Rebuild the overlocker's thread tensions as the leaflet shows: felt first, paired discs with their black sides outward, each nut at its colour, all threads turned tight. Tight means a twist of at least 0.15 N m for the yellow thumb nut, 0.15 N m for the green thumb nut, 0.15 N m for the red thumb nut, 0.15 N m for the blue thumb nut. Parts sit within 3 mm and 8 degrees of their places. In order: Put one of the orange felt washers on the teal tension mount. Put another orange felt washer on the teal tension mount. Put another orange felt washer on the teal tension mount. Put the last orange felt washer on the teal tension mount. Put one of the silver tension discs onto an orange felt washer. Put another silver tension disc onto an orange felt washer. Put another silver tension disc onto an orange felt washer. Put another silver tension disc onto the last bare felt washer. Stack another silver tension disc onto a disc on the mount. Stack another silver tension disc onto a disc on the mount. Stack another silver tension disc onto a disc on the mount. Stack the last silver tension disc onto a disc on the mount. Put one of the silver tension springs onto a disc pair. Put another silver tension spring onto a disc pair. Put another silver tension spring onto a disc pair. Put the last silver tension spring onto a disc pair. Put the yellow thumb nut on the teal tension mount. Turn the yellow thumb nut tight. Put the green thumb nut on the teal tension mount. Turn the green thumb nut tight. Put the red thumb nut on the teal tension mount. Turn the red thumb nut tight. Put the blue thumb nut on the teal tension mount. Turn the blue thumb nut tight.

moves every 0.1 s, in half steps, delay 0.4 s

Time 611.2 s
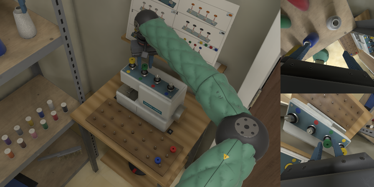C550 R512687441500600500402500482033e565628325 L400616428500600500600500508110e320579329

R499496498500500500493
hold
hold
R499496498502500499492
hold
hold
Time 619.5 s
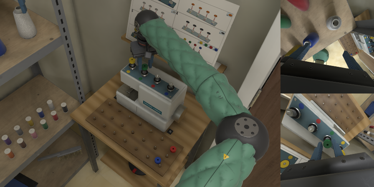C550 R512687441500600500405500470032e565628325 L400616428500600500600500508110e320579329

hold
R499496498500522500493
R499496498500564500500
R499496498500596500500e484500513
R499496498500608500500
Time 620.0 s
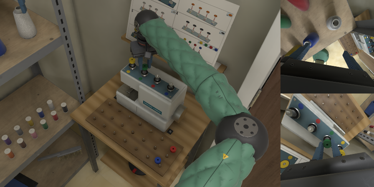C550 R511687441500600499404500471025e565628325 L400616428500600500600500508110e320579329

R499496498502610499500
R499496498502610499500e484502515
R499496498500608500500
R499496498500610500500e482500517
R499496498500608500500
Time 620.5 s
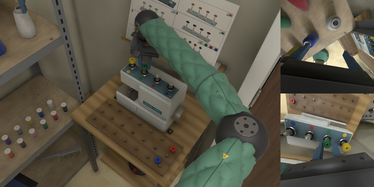C550 R511687441500600499404500528025e565627325 L400616428500600500600500508110e320579329

R499496498500608500500e482498517
R499496498500608500500
R499496498500608500500e482500517
R499496498500610500500
R499498498500610500500e480496518
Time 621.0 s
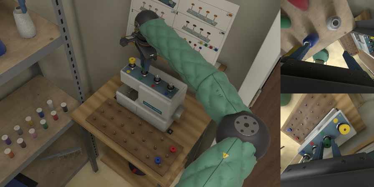C550 R512688441500600500470500595025e565626325 L400616428500600500600500508110e320579329

R499498498500608500500
R499498498500610500500
R499496498500608500500e482502517
R499496498500610500500
R499496498500608500500e480498518
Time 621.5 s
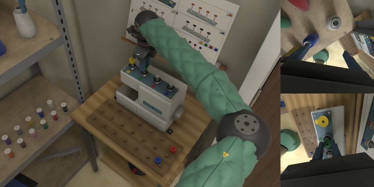C550 R512688441500600500553500584025e565624325 L400616428500600500600500508110e320579329

R499496498500608500500
R499496498500610500500e483498514
R499496498500610500500
R499496498500608500500e481496515
R499496498500610500500
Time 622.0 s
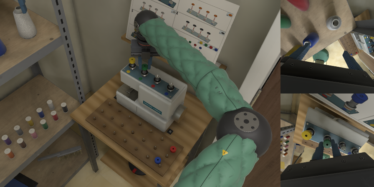C550 R511688441500600500600500493025e564622325 L400616428500600500600500508110e320579329

R499496498500608500500e481496515
R499496498500610500500
R499496498500610500500e481496515
R499496498500608500500
R499496498500610500500e479496519
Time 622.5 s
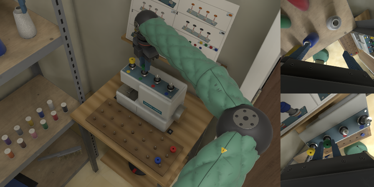C550 R511688441500600500550500414025e564620325 L400616428500600500600500508110e320579329

R499496498500608500500
R499496498500584500500
R499496498499546498500
hold
hold
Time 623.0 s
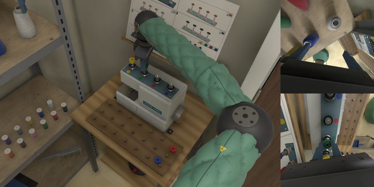C550 R511688441500600500465500406025e563617324 L400616428500600500600500508110e320579329

hold
R499496498500500500510
R499496498500500500508
hold
hold
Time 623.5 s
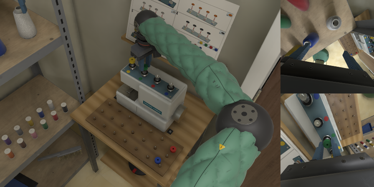C550 R511688441500600499425500434025e563616325 L400616428500600500600500508110e320579329

R498494497502474499500e486508514
R499494496502434499500
R499496496500404500500e487516516
R498498497500394500500
R497496499500392500500
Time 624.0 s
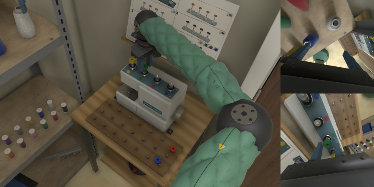C550 R512688441500600499426500433033e562616325 L400616428500600500600500508110e320579329

R498496497500392500500e488520515
R498496497500390500500
R498494497500390500500e487518516
R499496498500394500500
R499496498500392500500e485516517
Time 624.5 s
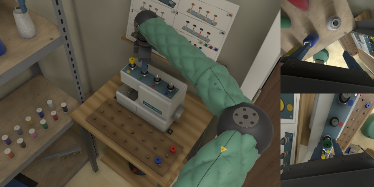C550 R512688441500600500503500400033e563618325 L400616428500600500600500508110e320579329

R499496498500390500500
R498496497500388500500e485516517
R499498496500392500500
R498496497502392499500e487518516
R499496498502390499500
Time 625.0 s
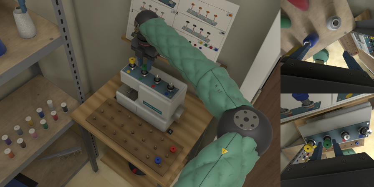C550 R512688441500600500585500447033e564621325 L400616428500600500600500508110e320579329

R498496497500390500500e483514518
R499496498500390500500
R498496497502390499500e485514517
R498496497502390499500
R498494497500390500500e483512518
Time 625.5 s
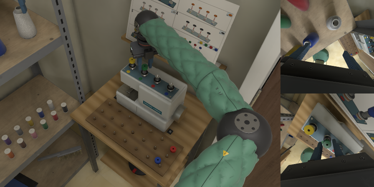C550 R512688441500600500592500540033e565623325 L400616428500600500600500508110e320579329

R499496498500392500500
R497496499502390499500e483514518
R498498497502392499500
R498496497500390500500e483514518
R498496497500390500500
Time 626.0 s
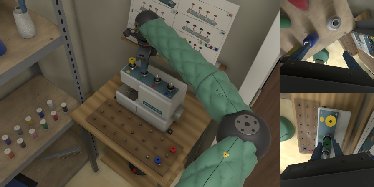C550 R512688441499600500518500598033e565625325 L400616428500600500600500508110e320579329

R498494497502392499500e483510518
R498496497502390499500
R499494498500392500500e484512515
R499496498500392500500
R499496498500390500500e484510515
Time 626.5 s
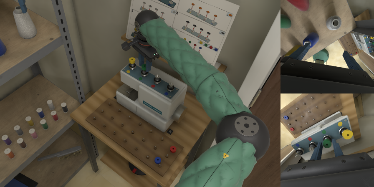C550 R511688441499600500428500570033e565627325 L400616428500600500600500508110e320579329

R498498497500416500500
R498496497500456500500
hold
hold
hold
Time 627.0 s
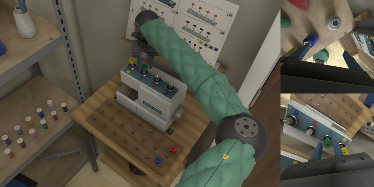C550 R512688441500600499402500481033e565628325 L400616428500600500600500508110e320579329

R496496498502502499493
hold
R498496497500500500500
R499496498500500500492
hold
hold
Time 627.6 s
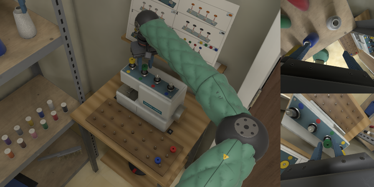C550 R512688441500600500404500471033e565628325 L400616428500600500600500508110e320579329

R499496498500522500500
R499496498500564500500
R499496498500596500500e482500517
R499496498500608500500
R499496498500610500500
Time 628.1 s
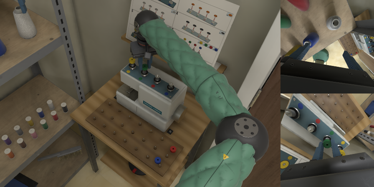C550 R511688441500600500404500471025e565628325 L400616428500600500600500508110e320579329

R499496498500608500500e482502517
R499496498500608500500
R499496498500608500500e484500513
R499496498500608500500
R499496498500608500500e484500513
